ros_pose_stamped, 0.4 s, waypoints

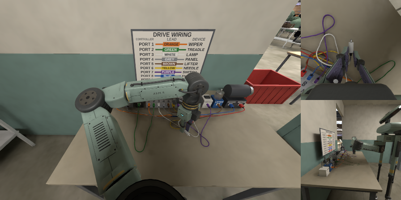R 553 -165 99, -4 -3 -100, -62 78 0, 12. Base. Head 0 40. Camera 241 0 541, 77 0 -64, 0 -100 0
pose: {position: {x: 0.5525, y: -0.1650, z: 0.0990}, orientation: {x: 0.329, y: -0.944, z: 0.008, w: 0.024}}
gripper: {position: 0.0124}
base: {forward: 0.0000, left: 0.0000, turn_left: 0.000}
head: {pan: 0.000, tilt: 0.697}

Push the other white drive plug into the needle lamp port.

pose: {position: {x: 0.5860, y: -0.0675, z: 0.0978}, orientation: {x: 0.558, y: -0.829, z: 0.019, w: 0.032}}
gripper: {position: 0.0000}
